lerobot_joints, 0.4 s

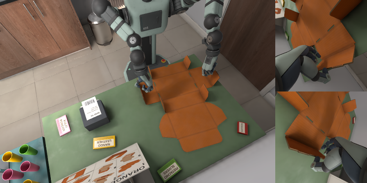R joints 142 15 31 92 34 -26 -84, 568 -182 65, 17 -51 -84, 47 79 -39, 19, tips 16 19 88, 14 63 91, 5 37 62, -8 34 56. L joints 143 20 28 95 33 -24 -87, 559 221 58, 16 52 -84, -49 78 39, 23, tips 12 -14 90, 14 -63 91, 5 -37 63, -8 -34 56. Torso joints 517. Base. Camera 1023 -252 821, -51 5 -86, 24 97 -9
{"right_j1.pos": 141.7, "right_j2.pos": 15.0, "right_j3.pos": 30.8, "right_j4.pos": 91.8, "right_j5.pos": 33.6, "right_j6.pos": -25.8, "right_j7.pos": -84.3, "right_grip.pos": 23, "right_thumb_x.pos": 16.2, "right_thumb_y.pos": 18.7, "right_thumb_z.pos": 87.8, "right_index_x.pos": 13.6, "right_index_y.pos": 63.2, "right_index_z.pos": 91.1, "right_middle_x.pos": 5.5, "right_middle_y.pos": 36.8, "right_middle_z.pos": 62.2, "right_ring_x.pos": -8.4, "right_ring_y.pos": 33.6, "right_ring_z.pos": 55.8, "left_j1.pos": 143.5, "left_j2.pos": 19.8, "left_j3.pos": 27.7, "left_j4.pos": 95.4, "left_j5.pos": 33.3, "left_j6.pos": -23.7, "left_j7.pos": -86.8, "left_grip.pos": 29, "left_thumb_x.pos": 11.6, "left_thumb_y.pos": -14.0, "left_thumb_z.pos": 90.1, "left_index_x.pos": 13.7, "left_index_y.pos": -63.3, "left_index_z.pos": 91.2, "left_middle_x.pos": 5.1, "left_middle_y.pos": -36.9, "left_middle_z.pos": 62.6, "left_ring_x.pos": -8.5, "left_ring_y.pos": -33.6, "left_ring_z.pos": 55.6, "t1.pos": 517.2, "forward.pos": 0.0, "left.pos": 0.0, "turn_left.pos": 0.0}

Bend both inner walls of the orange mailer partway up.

{"right_j1.pos": 143.0, "right_j2.pos": 5.4, "right_j3.pos": 30.9, "right_j4.pos": 89.1, "right_j5.pos": 38.5, "right_j6.pos": -28.3, "right_j7.pos": -83.2, "right_grip.pos": 21, "right_thumb_x.pos": 18.3, "right_thumb_y.pos": 20.4, "right_thumb_z.pos": 89.5, "right_index_x.pos": 13.6, "right_index_y.pos": 63.3, "right_index_z.pos": 91.1, "right_middle_x.pos": 5.5, "right_middle_y.pos": 37.3, "right_middle_z.pos": 62.4, "right_ring_x.pos": -8.4, "right_ring_y.pos": 33.0, "right_ring_z.pos": 55.4, "left_j1.pos": 144.2, "left_j2.pos": 11.1, "left_j3.pos": 29.5, "left_j4.pos": 93.9, "left_j5.pos": 39.5, "left_j6.pos": -25.0, "left_j7.pos": -85.0, "left_grip.pos": 19, "left_thumb_x.pos": 19.1, "left_thumb_y.pos": -21.8, "left_thumb_z.pos": 89.2, "left_index_x.pos": 13.2, "left_index_y.pos": -62.8, "left_index_z.pos": 92.0, "left_middle_x.pos": 5.7, "left_middle_y.pos": -36.9, "left_middle_z.pos": 62.3, "left_ring_x.pos": -8.5, "left_ring_y.pos": -33.6, "left_ring_z.pos": 55.9, "t1.pos": 515.8, "forward.pos": 0.0, "left.pos": 0.1, "turn_left.pos": 0.0}
